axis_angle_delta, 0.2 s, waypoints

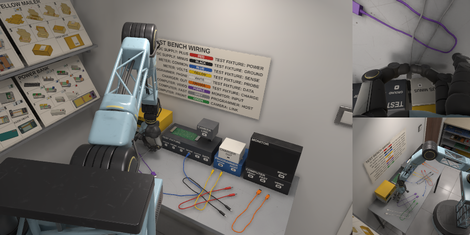R 772 71 45, 4 5 -100, 46 88 6, 0, tips 0 -15 157, 30 107 170, 0 6 160, -30 107 170. Base. Camera -403 -237 975, 85 12 -52, 15 -99 2

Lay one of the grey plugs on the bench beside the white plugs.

position: 0.4 3.8 0.2; rotation: 0.05 0.01 1.00 10.2; gripper: 0.1; thumb: 0.0 0.2 -0.1; index: 0.0 -0.2 0.1; middle: 0.0 -0.3 -0.2; ring: 0.0 -0.2 0.1
base: 0.0 0.0 0.0
